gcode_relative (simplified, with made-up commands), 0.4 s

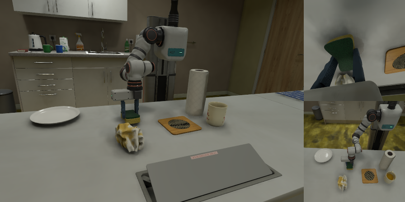R 408 -348 32, 7 1 -100, -5 100 0, 48. Camera 1125 -567 346, -88 36 -32, 37 93 5

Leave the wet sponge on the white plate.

G91 G1 X4.3 Y-74.3 Z41.0 A-0.1 B-0.5 C-4.0 S45.7
